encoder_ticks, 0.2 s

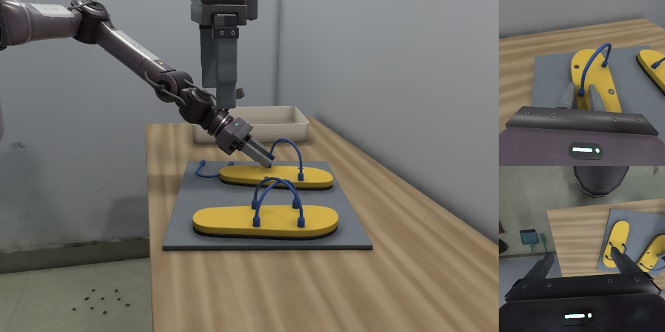R joints -29 146 49 100 -84 47 140, 463 -219 1122, 0 0 -100, 0 100 0, 110. L joints 92 58 -121 100 -4 -12 -86, 644 194 870, 74 -40 -54, -47 -88 0, 26. Torso joints 670. Base. Camera 381 -739 1221, 21 91 -35, 97 -22 1
1721,3714,2604,3182,1097,2579,3643,110,3098,2711,669,3183,2006,1911,1066,26,670,0,0,2048

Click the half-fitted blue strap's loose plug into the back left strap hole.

1721,3714,2604,3182,1097,2579,3643,110,3097,2711,668,3183,2007,1911,1065,32,670,0,0,2048
